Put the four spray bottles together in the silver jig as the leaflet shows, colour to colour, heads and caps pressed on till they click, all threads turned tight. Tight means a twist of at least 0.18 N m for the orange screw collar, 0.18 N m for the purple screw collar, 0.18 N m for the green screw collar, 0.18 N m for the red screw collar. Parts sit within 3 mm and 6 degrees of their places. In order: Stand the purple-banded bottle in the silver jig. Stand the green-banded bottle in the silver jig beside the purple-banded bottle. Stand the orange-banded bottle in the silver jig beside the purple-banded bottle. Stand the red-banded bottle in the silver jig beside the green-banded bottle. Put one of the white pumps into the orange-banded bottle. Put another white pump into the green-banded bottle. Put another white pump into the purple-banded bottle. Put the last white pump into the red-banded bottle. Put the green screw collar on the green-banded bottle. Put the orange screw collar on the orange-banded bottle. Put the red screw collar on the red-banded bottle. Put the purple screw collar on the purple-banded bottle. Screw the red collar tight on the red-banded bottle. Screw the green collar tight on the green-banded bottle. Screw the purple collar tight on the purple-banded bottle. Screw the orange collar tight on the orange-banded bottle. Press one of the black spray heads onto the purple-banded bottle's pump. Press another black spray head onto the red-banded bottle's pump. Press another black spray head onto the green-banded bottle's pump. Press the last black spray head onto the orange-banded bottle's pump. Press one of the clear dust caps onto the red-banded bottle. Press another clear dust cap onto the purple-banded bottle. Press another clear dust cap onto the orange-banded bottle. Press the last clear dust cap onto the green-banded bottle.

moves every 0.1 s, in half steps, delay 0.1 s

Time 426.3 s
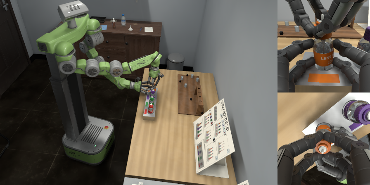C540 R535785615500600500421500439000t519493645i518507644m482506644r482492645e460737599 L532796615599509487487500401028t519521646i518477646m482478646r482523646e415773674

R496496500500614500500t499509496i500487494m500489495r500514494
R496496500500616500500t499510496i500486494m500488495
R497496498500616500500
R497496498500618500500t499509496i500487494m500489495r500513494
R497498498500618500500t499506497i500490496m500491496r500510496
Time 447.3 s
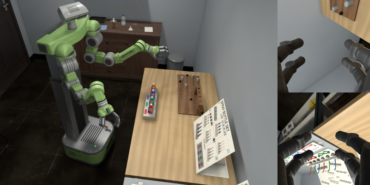C540 R463763481532587462577499564040t518472646i518528647m482528646r482472646e407762549 L561748672584547526450587502069t519542646i518458646m482457647r482542647e444759669

L526516542417460482500
L526522542417460482500
L528522543419460483500
L526526542421460484500
L523528543422462482500
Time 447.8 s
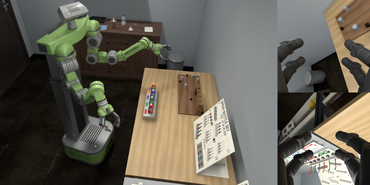C540 R463764481532587462577500564040t518472646i518528647m482528646r482472646e407762549 L568754683583552519478563425069t519542646i518458646m482457647r482542647e449759674

L521526539430466485500
L519522533440470486500
L515518526451476488500
L511514521460482492500
L507508516473486495500
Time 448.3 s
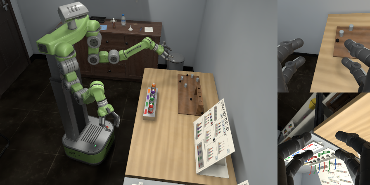C540 R463763482532587462577500564040t518472646i518528647m482528646r482472646e407762549 L574760691585551513506514401069t519542646i518458646m482457647r482542647e450760678

L502504508486492496500
L500502504494496499500
Le511526502
hold
hold
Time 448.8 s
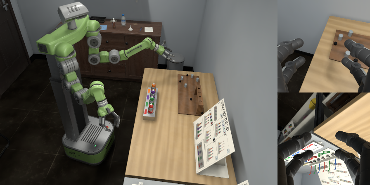C540 R462763481532587462577500564040t518472646i518528647m482528646r482472646e407762549 L575762693586550512514500401069t519542646i518458646m482457647r482542647e451761679

hold
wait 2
R499498502 Le503512499
hold
L498498499
hold
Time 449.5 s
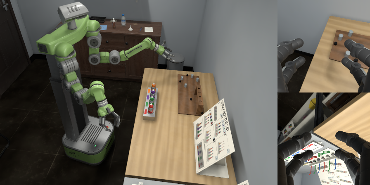C540 R463763482532587462577500564040t518472646i518528647m482528646r482472646e407762549 L575762693586550512514500401069t519542646i518458646m482457647r482542647e452762679

hold
B500501499
B500505493
B499512483
B498519472
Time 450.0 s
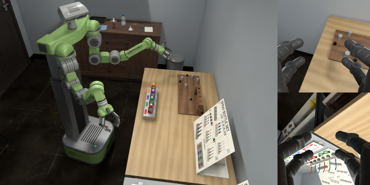C540 R462764481532587461578499563040t518472646i518528647m482528646r482472646e406762550 L576762692586550511513500401069t519542646i518458646m482457647r482542647e452762679

L497502508498500499500 B498526463
B498533454
B498538446
B498542439
B498547433
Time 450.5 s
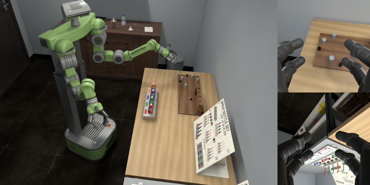C540 R442763485526587457586500551040t518472646i518528647m482528646r482472646e398762561 L586762676587550498498500400069t519542646i518458646m482457647r482542647e462762682

B498551428
B498553424
B498554421
B498556420
B499556420
